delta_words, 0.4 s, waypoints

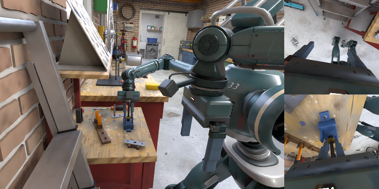R -43 386 815, 7 87 -49, 99 0 14, 22. L 129 217 329, 0 100 0, -13 0 99, 110. Base. Camera 444, 2 32 95, 100 -6 0

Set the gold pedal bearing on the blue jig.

R left 1 down 2 away 1 tipaway 0 open 14 L right 0 B500500500
